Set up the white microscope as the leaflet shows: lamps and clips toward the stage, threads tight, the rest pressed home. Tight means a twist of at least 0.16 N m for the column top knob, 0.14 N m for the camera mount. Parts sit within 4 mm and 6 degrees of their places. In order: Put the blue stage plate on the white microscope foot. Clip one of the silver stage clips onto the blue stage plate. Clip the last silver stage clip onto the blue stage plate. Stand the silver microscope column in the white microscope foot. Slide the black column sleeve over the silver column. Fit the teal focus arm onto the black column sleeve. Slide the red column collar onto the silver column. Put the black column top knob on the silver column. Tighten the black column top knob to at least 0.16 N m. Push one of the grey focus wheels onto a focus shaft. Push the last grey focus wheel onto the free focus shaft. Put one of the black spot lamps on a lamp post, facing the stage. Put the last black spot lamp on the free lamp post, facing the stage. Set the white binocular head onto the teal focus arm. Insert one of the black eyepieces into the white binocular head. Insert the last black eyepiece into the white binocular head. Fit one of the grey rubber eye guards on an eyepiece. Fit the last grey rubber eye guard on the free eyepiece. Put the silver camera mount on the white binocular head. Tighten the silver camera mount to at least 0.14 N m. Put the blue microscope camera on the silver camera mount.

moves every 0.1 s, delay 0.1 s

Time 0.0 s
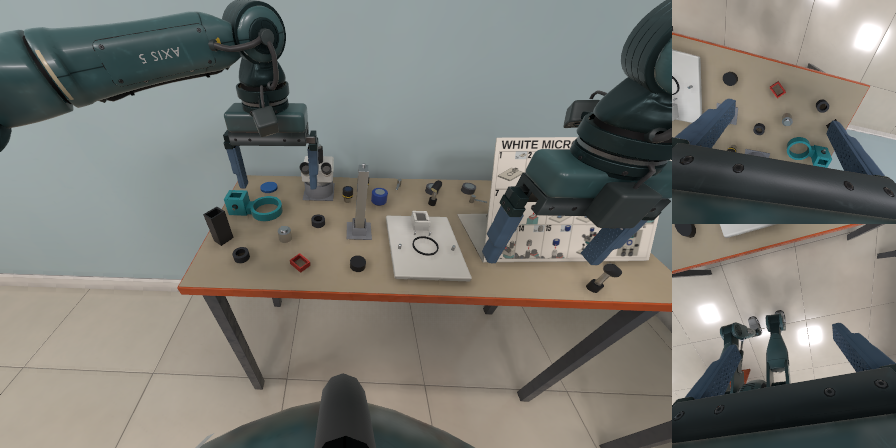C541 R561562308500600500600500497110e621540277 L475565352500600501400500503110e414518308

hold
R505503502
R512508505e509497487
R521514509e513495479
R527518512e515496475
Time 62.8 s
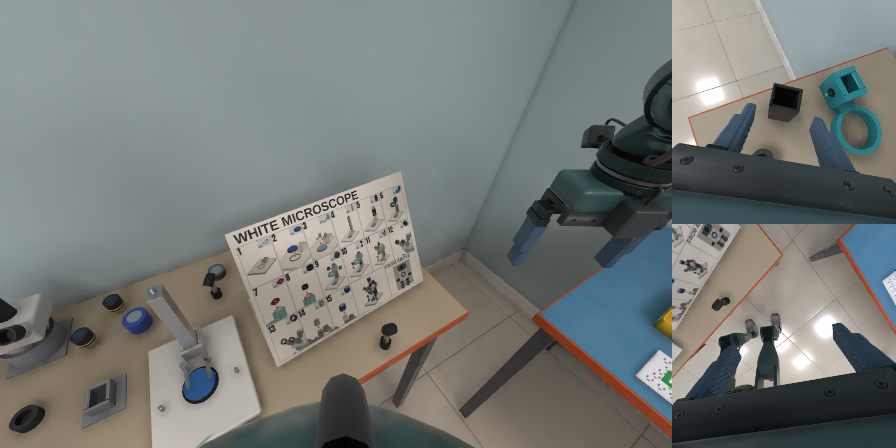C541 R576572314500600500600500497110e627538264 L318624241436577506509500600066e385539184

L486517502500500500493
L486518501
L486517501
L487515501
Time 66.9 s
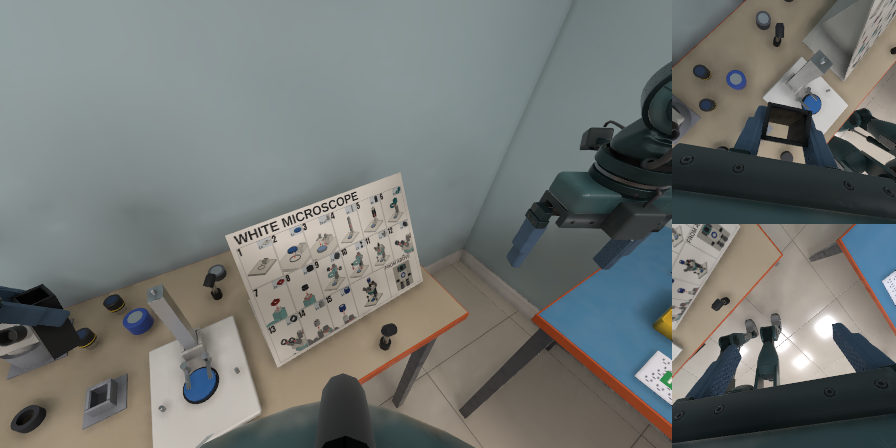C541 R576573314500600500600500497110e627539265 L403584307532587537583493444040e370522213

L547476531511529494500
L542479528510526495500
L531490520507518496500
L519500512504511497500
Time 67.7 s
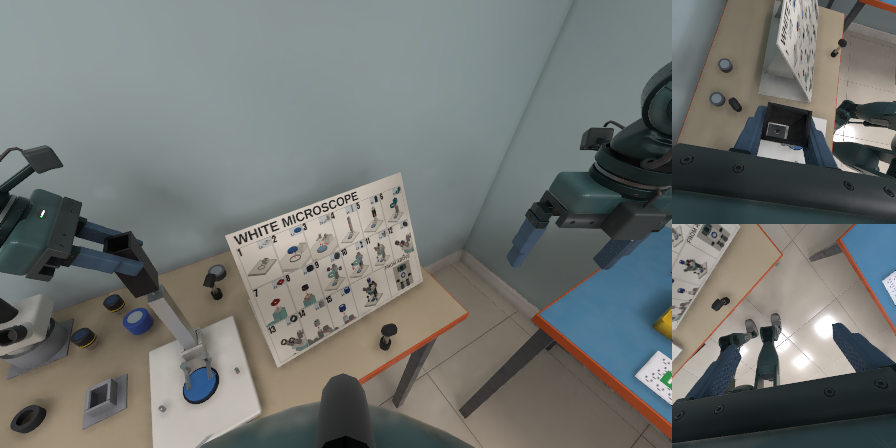C541 R576573314500600500600500497110e627539265 L426576322556577530548500412040e364534236

L500501500
L500503500
L500505500501500499500
L501506500
L501506499
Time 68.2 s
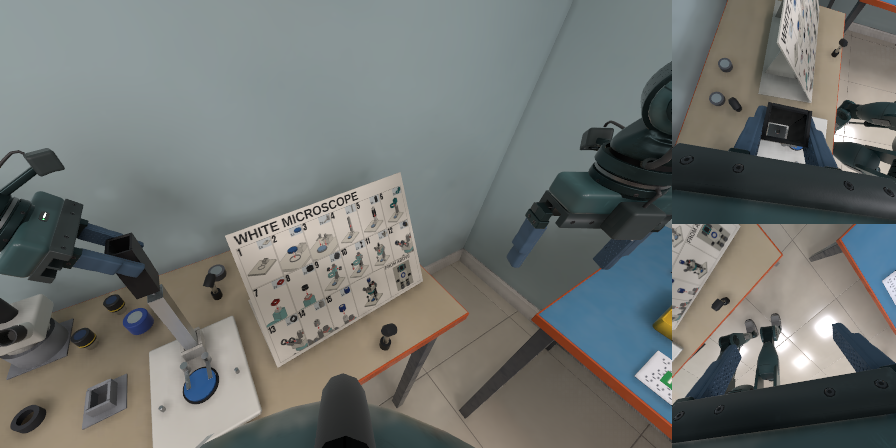C541 R576573314500600500600500497110e627539265 L426577322556577531548500412040e364534236

L500506499
L500506499
L500506500
L500505500
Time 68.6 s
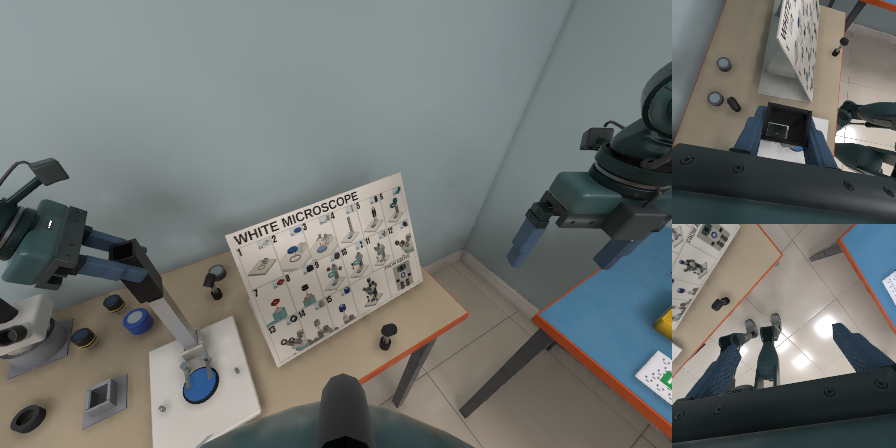C541 R576573314500600500600500497110e627539265 L426579321557576531548500412040e364534236

L500505500
L500506500
L500506500
L500506500
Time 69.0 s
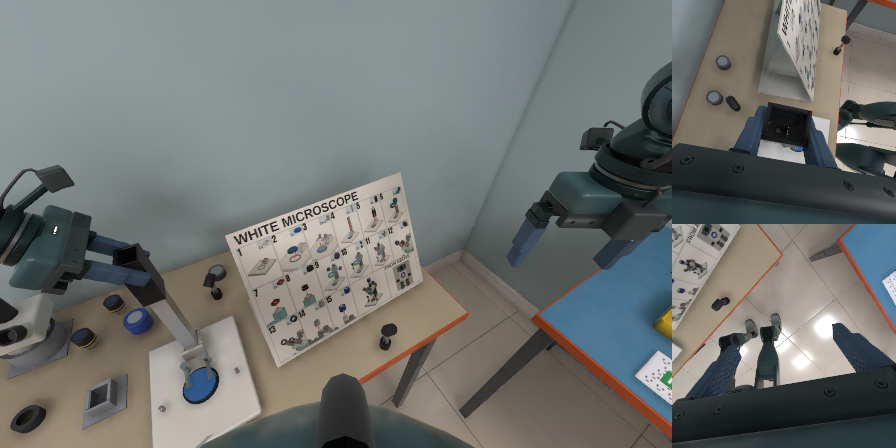C541 R576573314500600500600500497110e627539265 L426582321557576531548500412040e364534236

L500506500
L500506500
L500505500
hold
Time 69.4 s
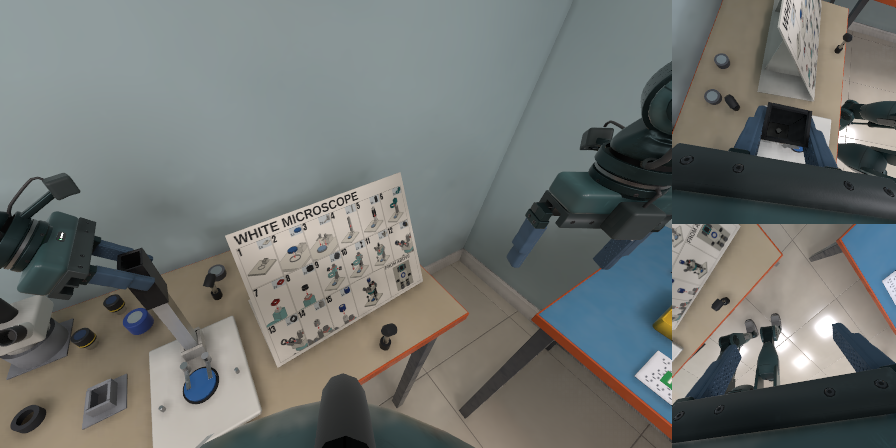C541 R576573314500600500600500497110e627539265 L426585321557576531548500412040e364534236

hold
L500501500
L500508500
L500516500
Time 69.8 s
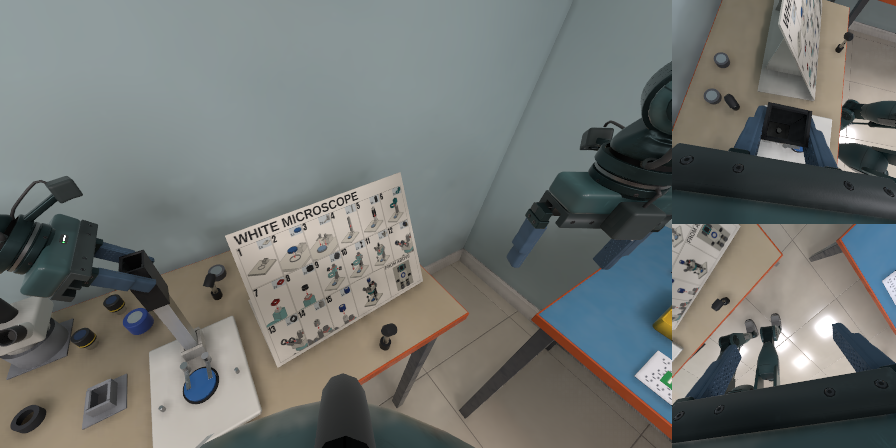C541 R576573314500600500600500497110e627539265 L426586322557576531548500412040e364534237

L500520500
L500522500
L500523499
L500523499
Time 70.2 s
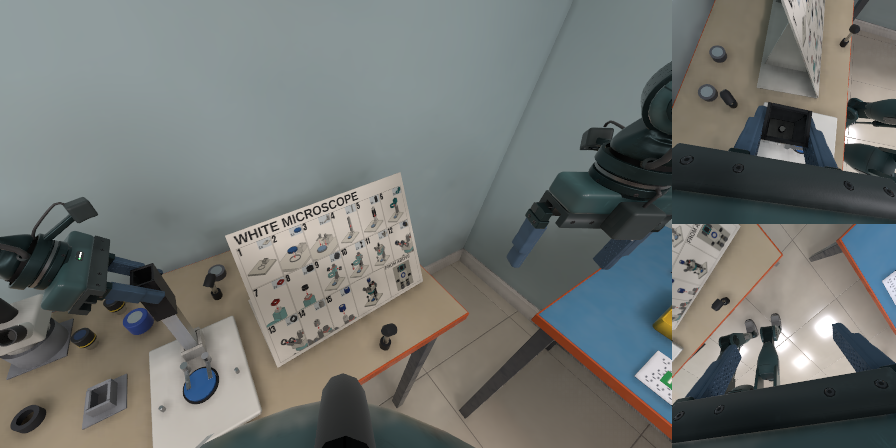C541 R576573314500600500600500497110e627539265 L426595322557576531548500412040e364535238

L500522500
L500522500
L500522500
L501523500
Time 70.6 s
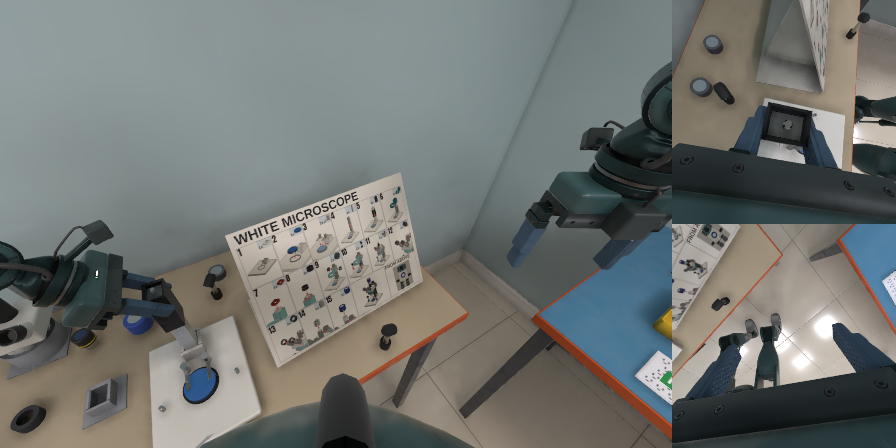C541 R576573314500600500600500497110e627539265 L426605322557576531548500412040e364537240

L501523500
L501522500
L501523500
L501522500
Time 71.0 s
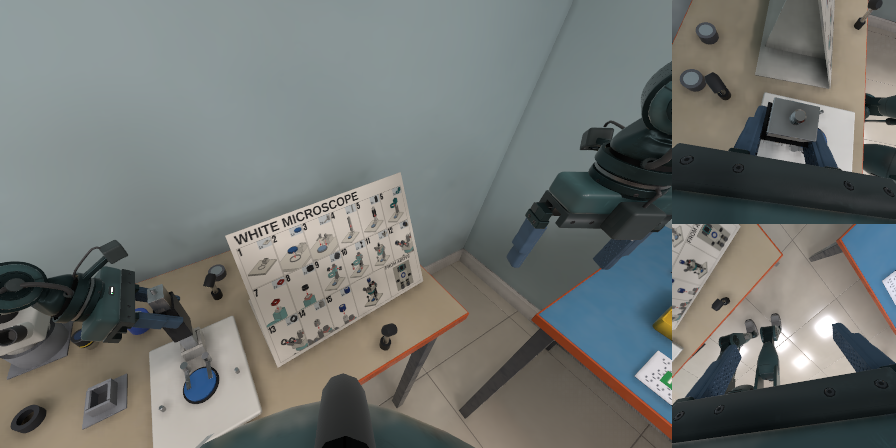C541 R576573314500600500600500497110e627539265 L426614322557576531548500412040e364540244

L501520500
L501518500
L501513500
L501508500
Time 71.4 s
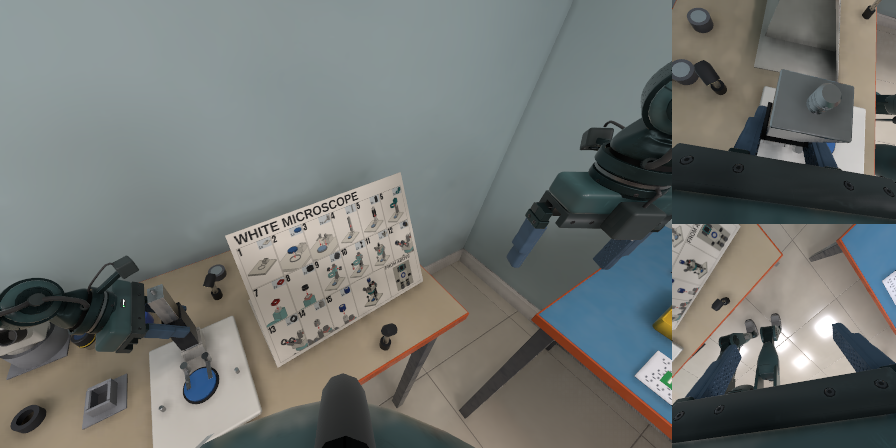C541 R576573314500600500600500497110e627539265 L426622322557576531548500412040e364543246

L501505500500501500500
L501505500
hold
hold
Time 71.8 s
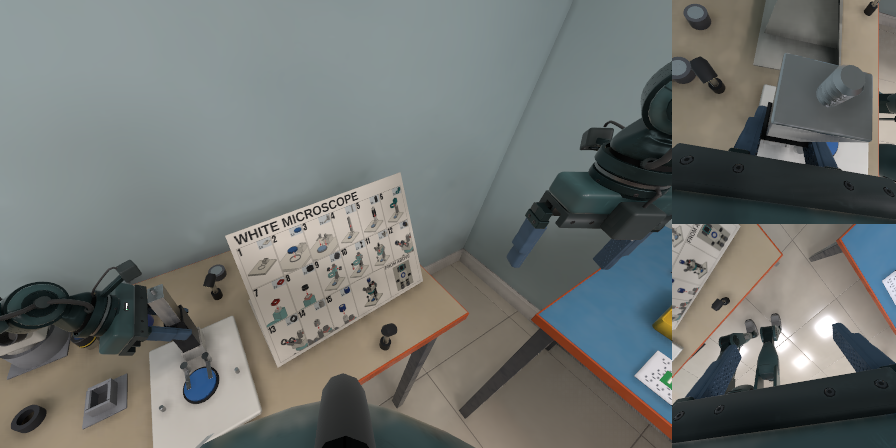C541 R576573314500600500600500497110e627539265 L426624322557576531547501412040e364544248

hold
L501502500
L501501500499500500514
hold
L501500500500500500500
hold
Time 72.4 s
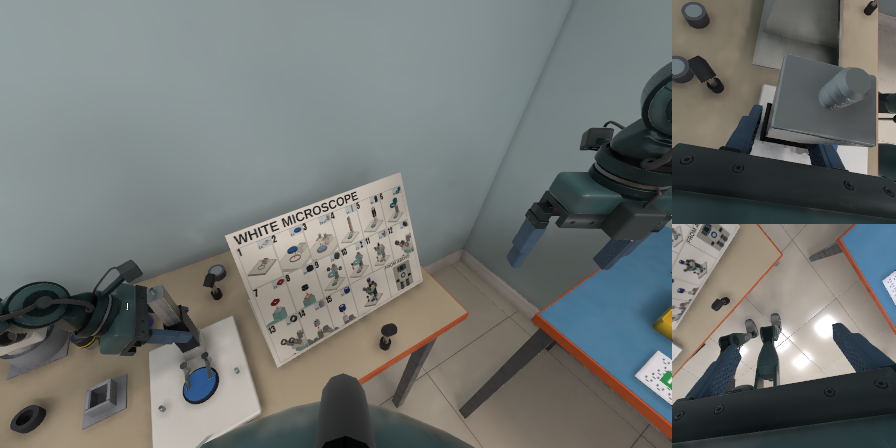C541 R576573314500600500600500497110e627539265 L427625322557576530547500412054e364545248

L499498499
L493491497
L487483494
L481475490
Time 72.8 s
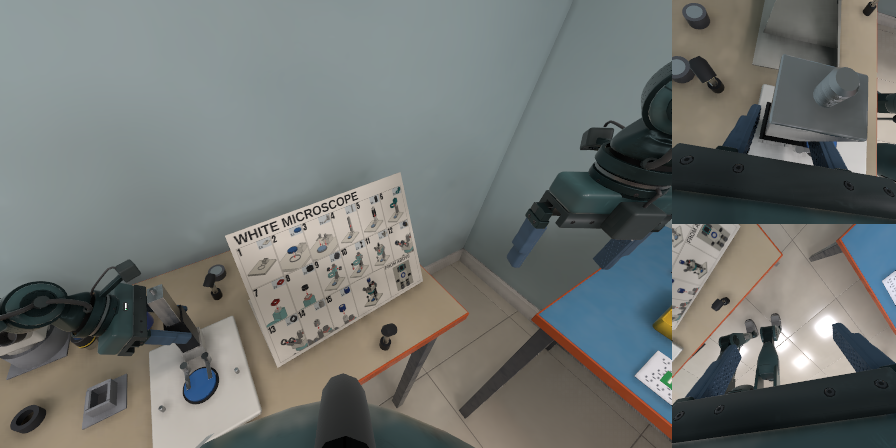C541 R576573314500600500600500497110e627539265 L426623321557576531547500412054e364543246

L477470487500499500504
L470473485499496500500e500477468
L464480483498493500500
L455492481496487501500
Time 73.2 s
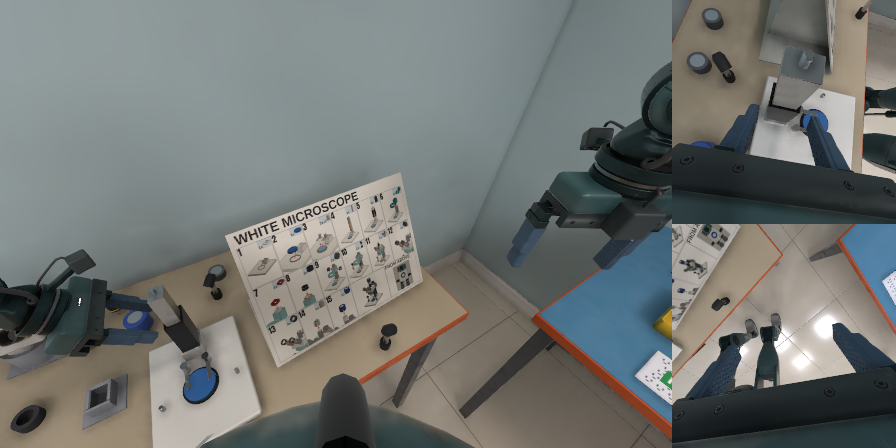C541 R576573314500600500600500497110e627539265 L415612316556577532550500413058e364534236

L447504478494481502500
L444509477493478502500
L443509476493478502504
L443509476493478502500
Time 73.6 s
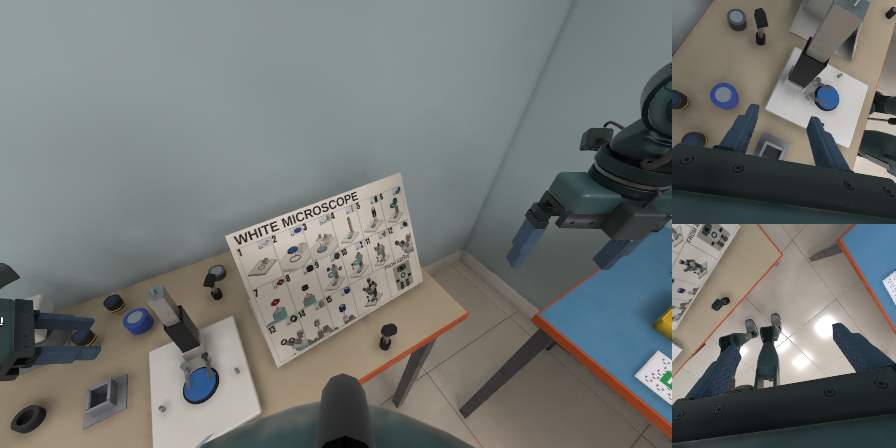C541 R576573314500600500600500497110e627539265 L397611308547580538567496426058e366526224

L443509476493478502503
L442509476493477503500
L443509475493478503503e504495491
L443509475493478502500
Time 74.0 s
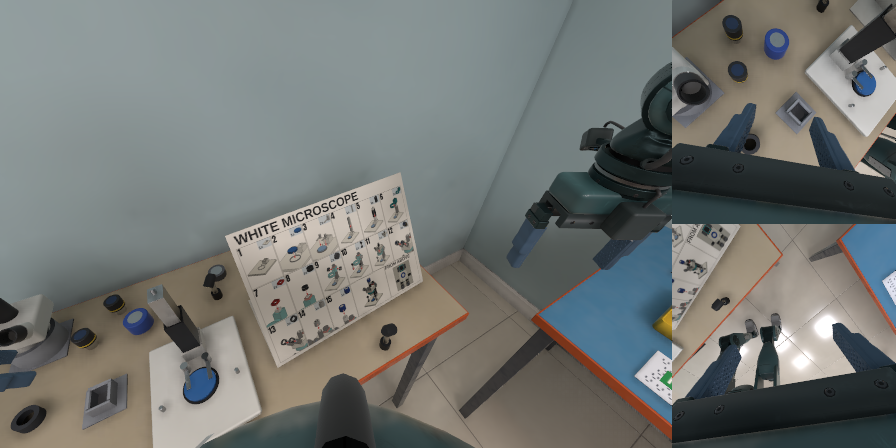C541 R576573314500600500600500497110e627539265 L369615297530586543589491456065e368520218

L443508475493478502500
L443508475493478503500
L443509475493478503505
L443509474493478503500
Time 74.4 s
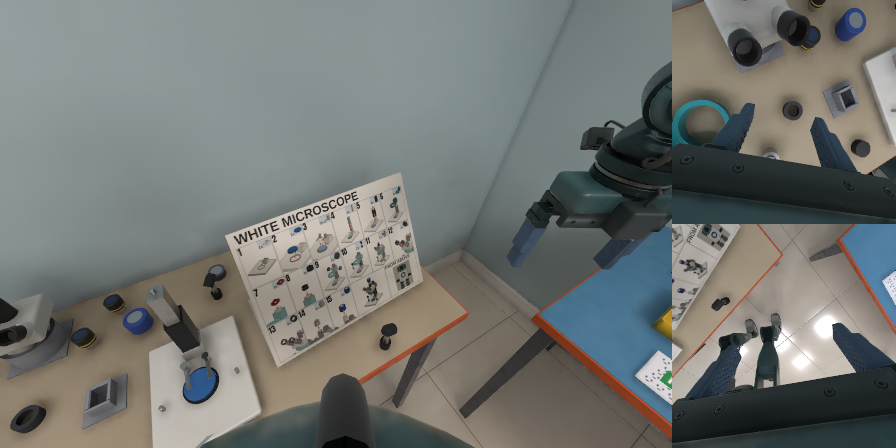C541 R576572314500600500600500497110e627539265 L345619287513590541599491488068e369520217

L443508474493478503500
L444508474493478503500
L445508474493478502504
L448508475494479502500
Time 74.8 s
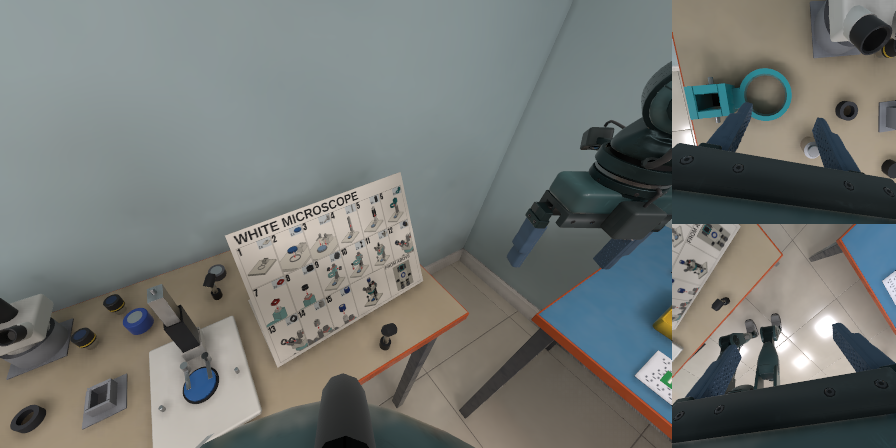C541 R576572314500600500600500497110e627539265 L321623276498594533598495521073e367522222

L453508478494481503500
L466512486496487502500
L481515495498493501500
L492511500499497501500
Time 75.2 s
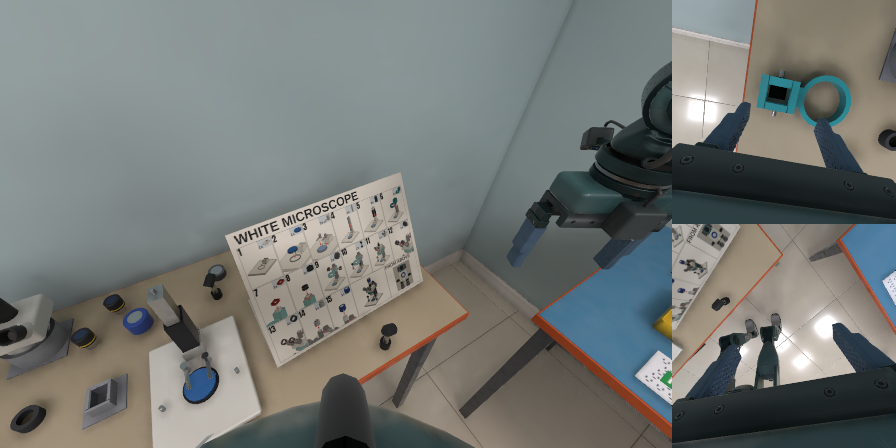C541 R576572314500600500600500497110e627539265 L301627267489597524588499547077e364530230

hold
hold
hold
L499509505500501500500
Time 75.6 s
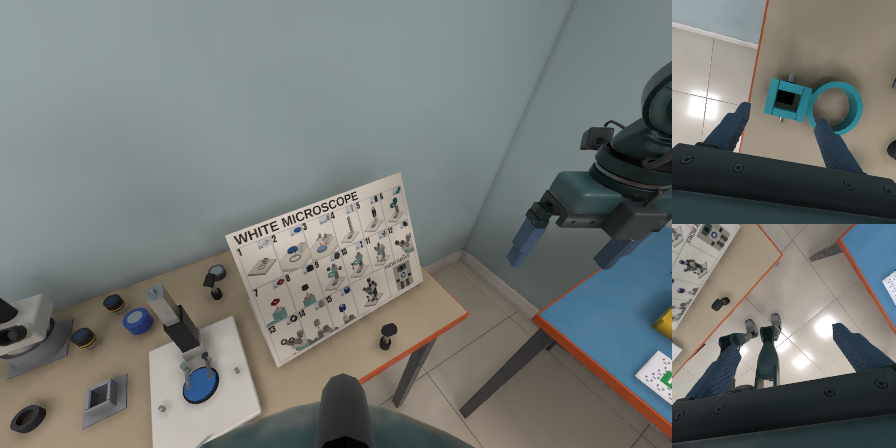C541 R576573314500600500600500497110e627539265 L299629267487597522587500549077e364533233

L498518510500502500496
L497524511500502500500
L496524508500501500494
L497522506
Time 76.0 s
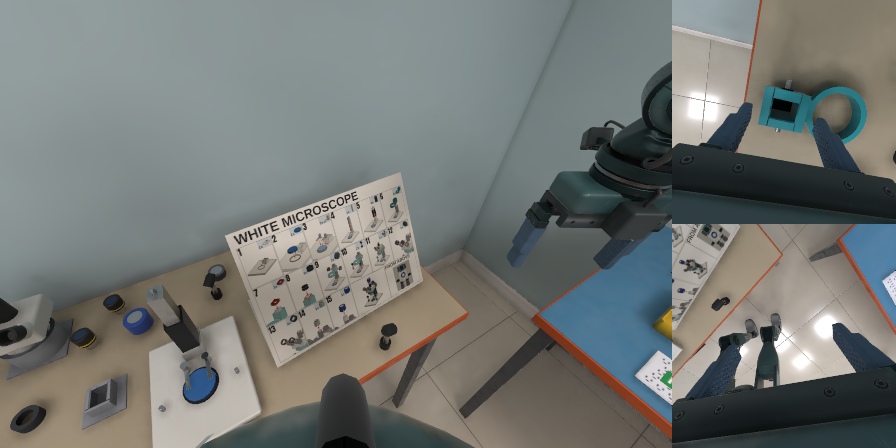C541 R576573314500600500600500497110e627539265 L299634269488597523588500548073e363539238

L498518505
L498511503
hold
hold
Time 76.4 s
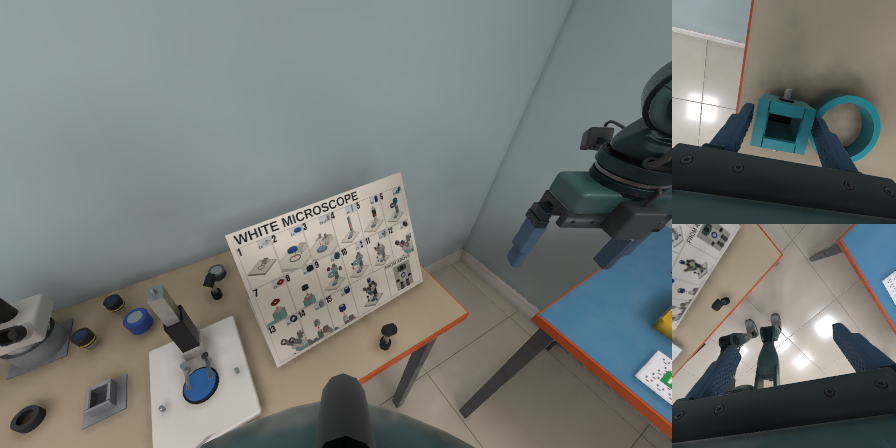C541 R576573314500600500600500497110e627539265 L297643272488597523588500547070e364548245

L500499500500500500460
L500499500500500500460
L500500500500500500460
L500500500500500500460
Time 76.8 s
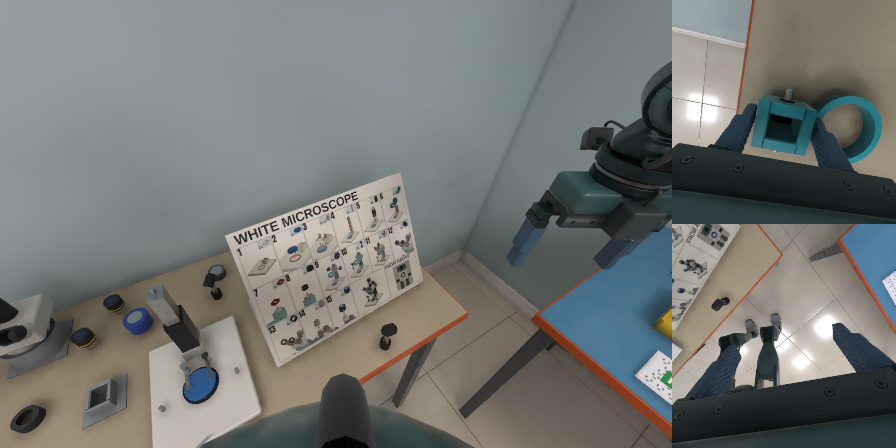C541 R576573314500600500600500497110e627539265 L297643272488597523588500547059e364548245

L500500500500500500490
L500500500500500500490
L500500500500500500490
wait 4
L501489500
L504478501500501500500
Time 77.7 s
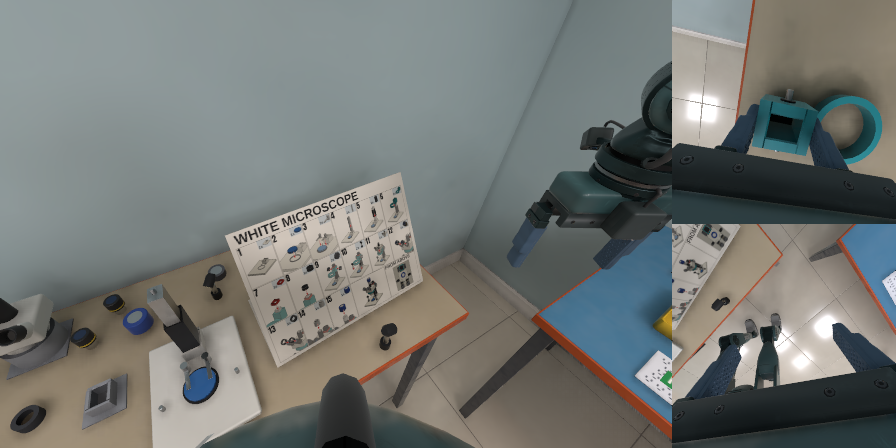C541 R576573314500600500600500497110e627539265 L297643272488597522588500547056e364548245

L516471505500506500500
L531470511500511499500
L543469518500515499500
L549469521500518500500
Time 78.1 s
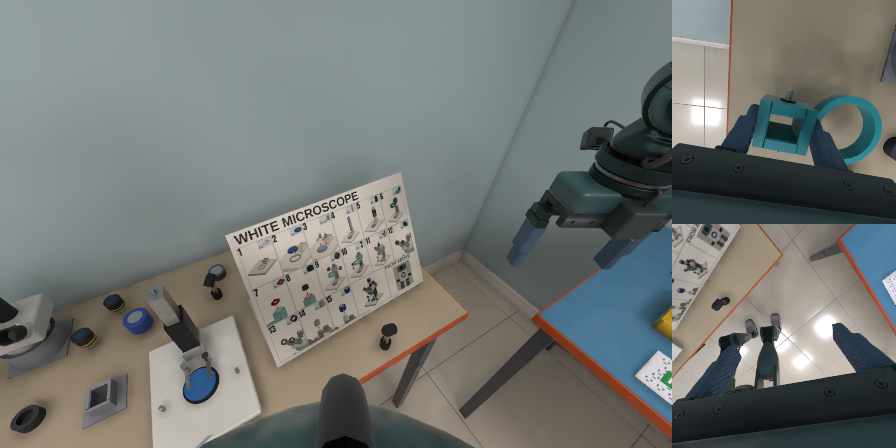C541 R576572314500600500600500497110e627539265 L306632275490597523593501537056e364535234

L553470522501519499500
L554471522500519499500
L555472521500519499500
L555472521500519498500
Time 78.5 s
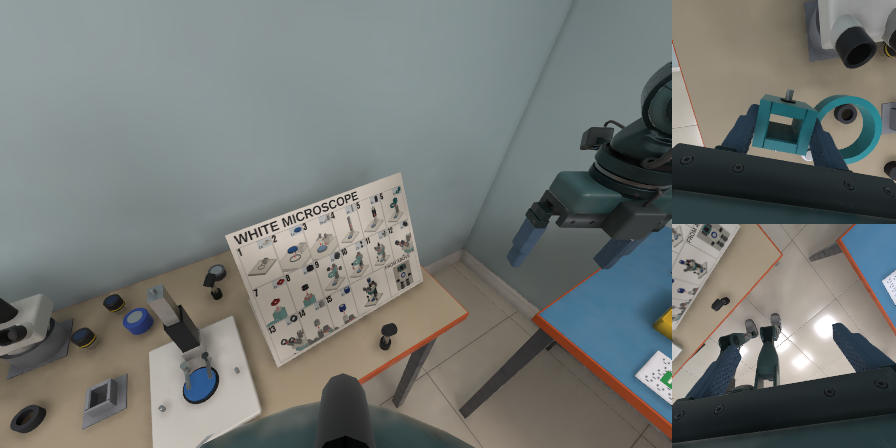C541 R576572314500600500600500497110e627539265 L329619284496597525600501510056e367521224

L554472521499519498500
L554472521499520499500
L554472521500520499500e504492496
L554471521500519498500
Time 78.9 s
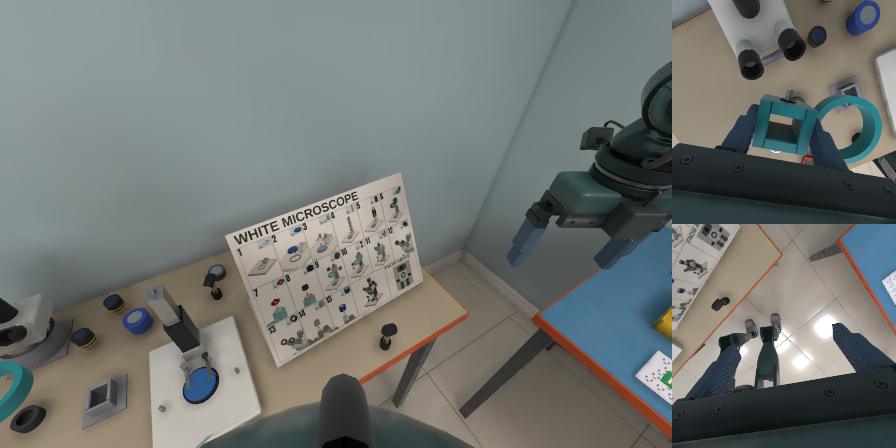C541 R576573314500600500600500497110e627539265 L352607293504597524598501481056e370512221

L554471521500519498500
L554472521499519499500
L554472521499519499500
L554472521499519498500
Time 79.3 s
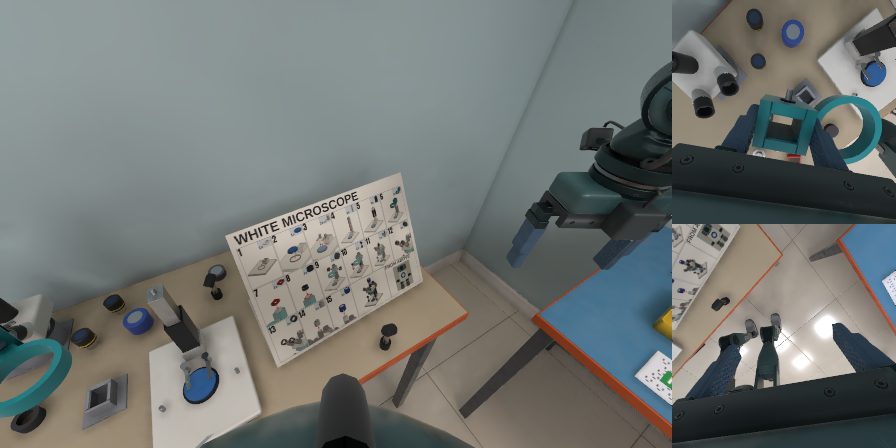C541 R576573314500600500600500497110e627539265 L374595302510597521589501454056e371510221

L554472521500519498500
L554473521500519499500
L555476521500519499500
L556480522501519498500e486555542
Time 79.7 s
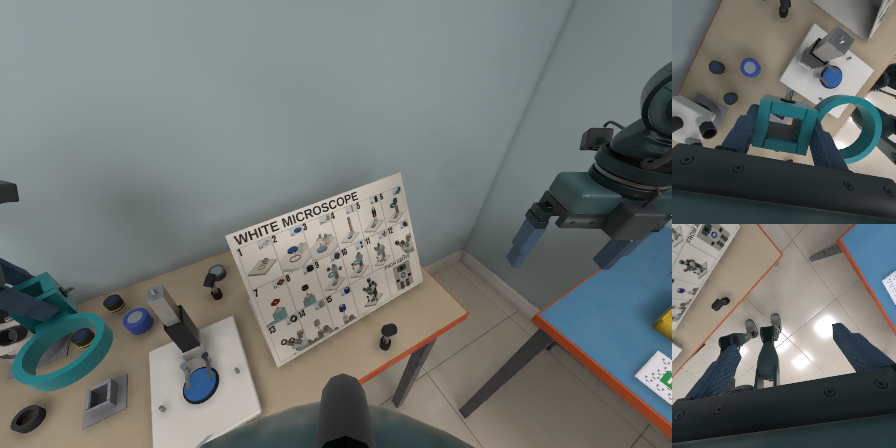C541 R576573314500600500600500497110e627539265 L397584310516597516572500431056e368516228

L555487522502519498500
L552494521502517498500
L539503515501512498500
L525508510501508499500
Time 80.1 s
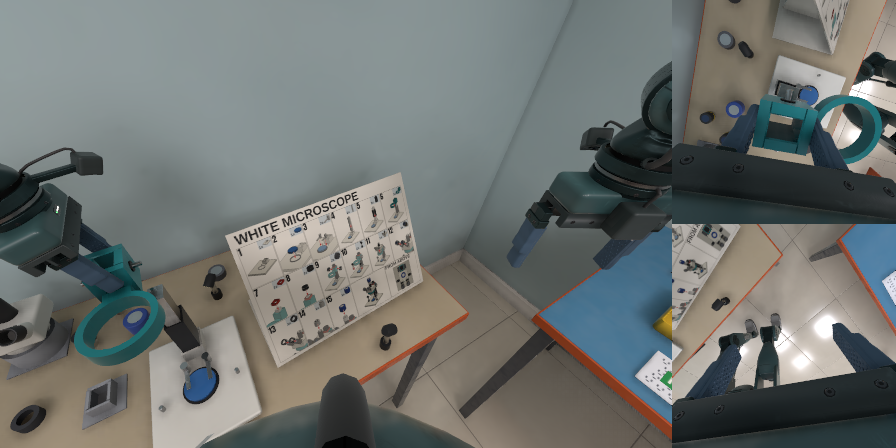C541 R576573314500600500600500497110e627539265 L420580319522597514552500414056e365543249

L512507504
L505503501500501499500
hold
L500499499
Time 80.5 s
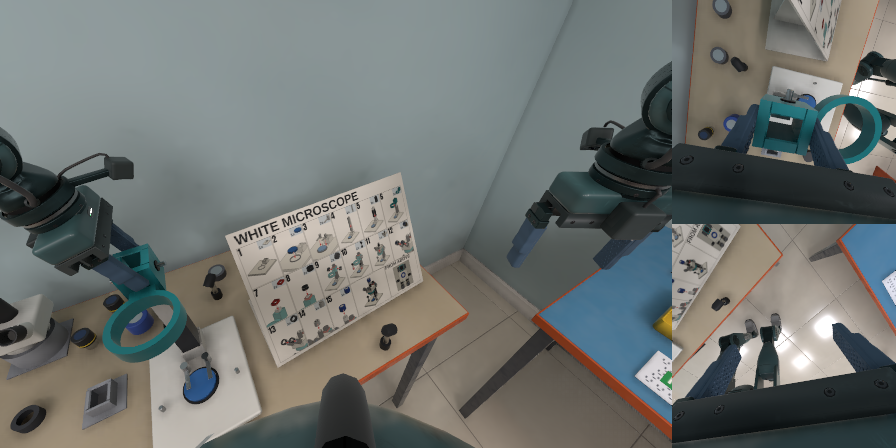C541 R576573314500600500600500497110e627539265 L424582320523596513548501412056e367552257

hold
L500500499
L500503500
L500505500
L500505499
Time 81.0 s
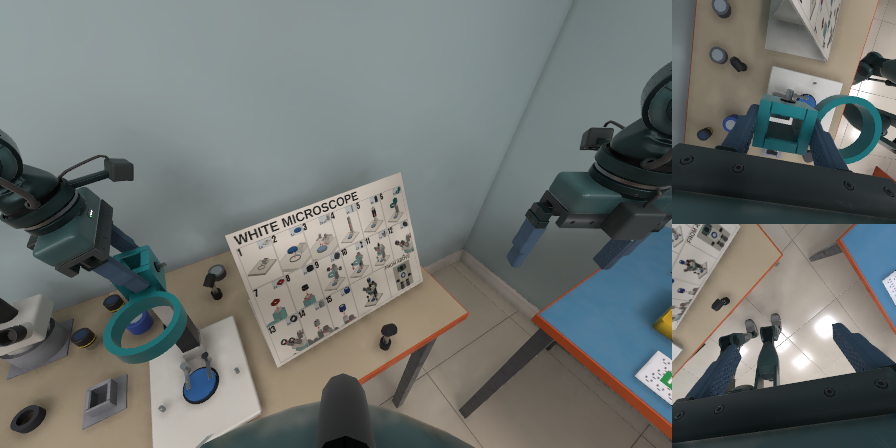C541 R576573314500600500600500497110e627539265 L424583320523596513548501412056e367552256

L500504499
L500504499
L500505500499500500500
L500505499
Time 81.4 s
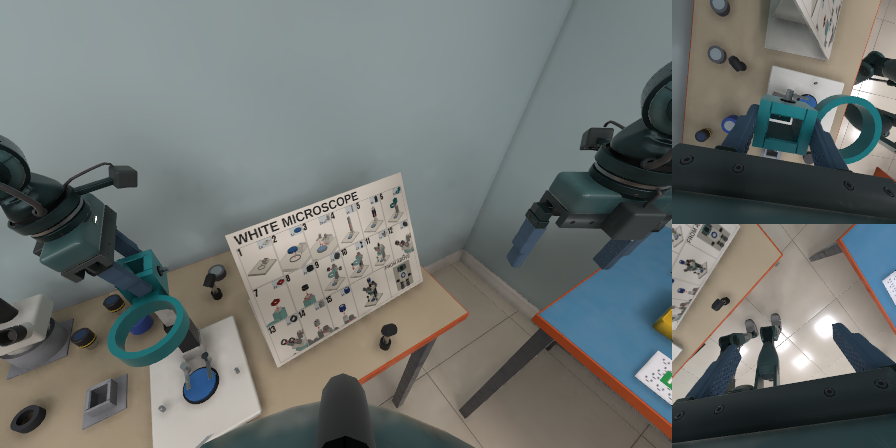C541 R576573314500600500600500497110e627539265 L424586320523596513548501412056e367552255

L500504499
L500504499
L500504500
L501505500500500500500
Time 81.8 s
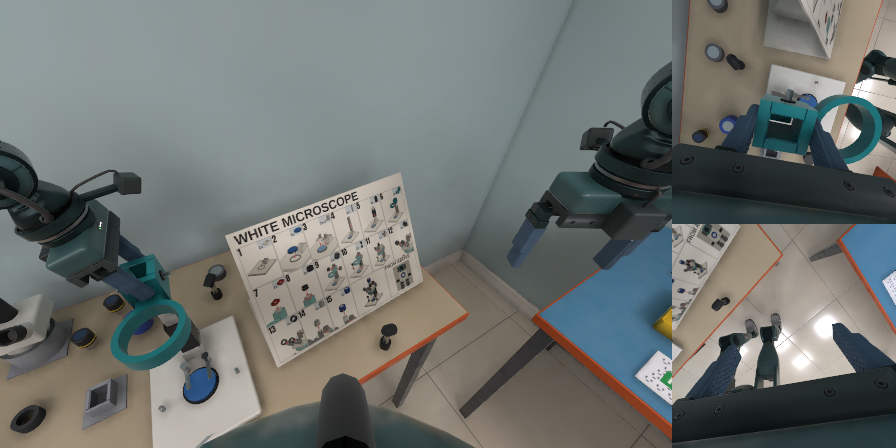C541 R576573314500600500600500497110e627539265 L424588320523596513548500412056e367552255

L500506499
L500505499
L500504499
hold
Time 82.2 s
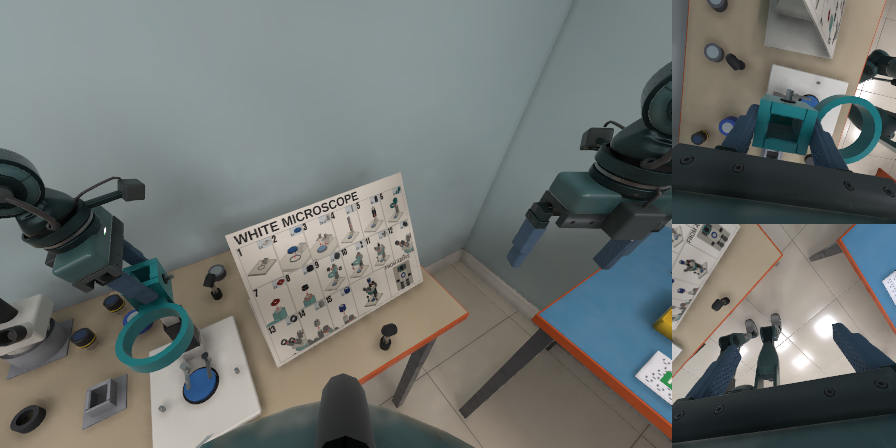C541 R576573314500600500600500497110e627539265 L424591320523596514548501412056e366552254

hold
L500500499
L500505499
L500512499499500500500
